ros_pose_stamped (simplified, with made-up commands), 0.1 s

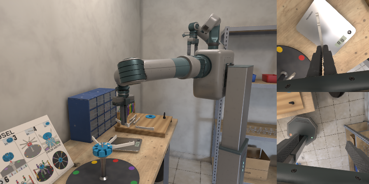R 337 -352 548, 0 0 -100, 0 -100 0, 128. L 403 447 172, 0 -1 -100, -20 -98 1, 5. Base. Camera -336 1221 571, 62 -76 -19, -78 -63 0
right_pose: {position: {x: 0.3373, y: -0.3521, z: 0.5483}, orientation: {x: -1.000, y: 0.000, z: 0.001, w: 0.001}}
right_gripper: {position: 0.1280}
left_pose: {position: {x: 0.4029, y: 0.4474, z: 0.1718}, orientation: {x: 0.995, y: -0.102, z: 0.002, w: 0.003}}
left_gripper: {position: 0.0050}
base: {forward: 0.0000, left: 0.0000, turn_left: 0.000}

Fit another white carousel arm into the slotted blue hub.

right_pose: {position: {x: 0.3373, y: -0.3520, z: 0.5484}, orientation: {x: -1.000, y: 0.000, z: 0.001, w: 0.001}}
left_pose: {position: {x: 0.3897, y: 0.5160, z: 0.1815}, orientation: {x: 0.999, y: -0.033, z: -0.001, w: -0.001}}
left_gripper: {position: 0.0000}
base: {forward: -0.0001, left: 0.0001, turn_left: 0.000}
